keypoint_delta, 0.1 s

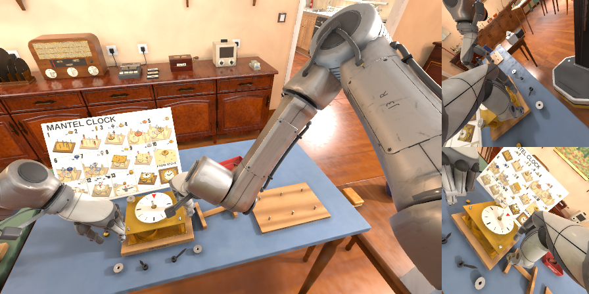R -103 512 385, -1 100 4, -58 -4 81, 21, tips 14 25 134, 16 77 136, 7 47 80, -11 44 71. L -283 523 292, 2 100 0, -100 2 -9, 20, tips 14 -25 134, 16 -77 136, 7 -46 80, -11 -43 71. Base. Camera 638, 0 61 79, 100 0 0

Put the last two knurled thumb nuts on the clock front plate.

R523502469507501511481501481t500500500i500499500m500500500r500500500 L501534472501500487500499520t500500500i500500500m500500500r500500500 B500500500
